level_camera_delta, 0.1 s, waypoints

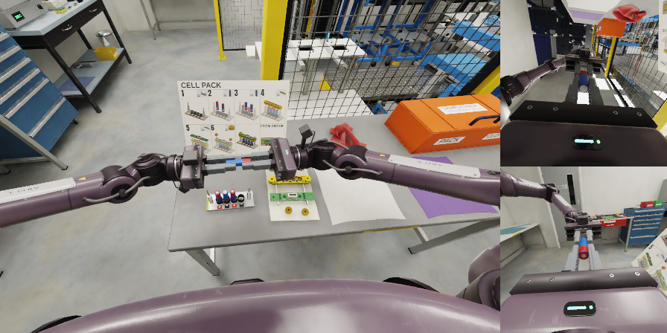R -10 385 307, -99 0 -11, -11 0 99, 17. L -50 385 303, 99 0 11, -11 0 99, 17. Base. Head -6 53. Camera 624, 0 80 60, 100 0 0

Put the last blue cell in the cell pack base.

R499500501499501500523 L500500499500500501483 B500500500 E503500
